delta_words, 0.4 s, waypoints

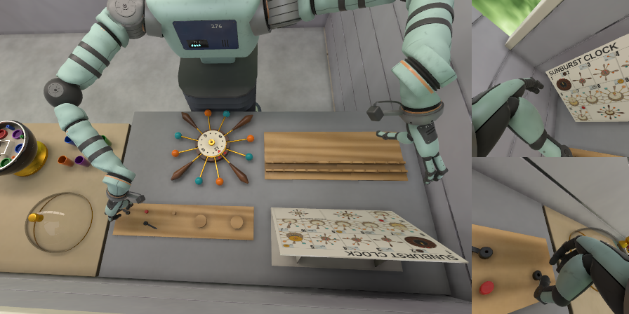R -455 846 119, 0 100 0, -73 0 -68, 12, tips 15 22 90, 15 58 92, 5 36 62. L 339 517 187, 0 100 0, -57 0 82, 81, tips 13 28 92, 18 -107 92, 4 -108 93. Base. Camera 1619, -6 93 36, 100 6 0

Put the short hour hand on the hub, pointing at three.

R right 1 down 29 near 1 tipaway 0 close 1t500500500m500500500 L right 0t500500500i500500500m500500500 B500500500
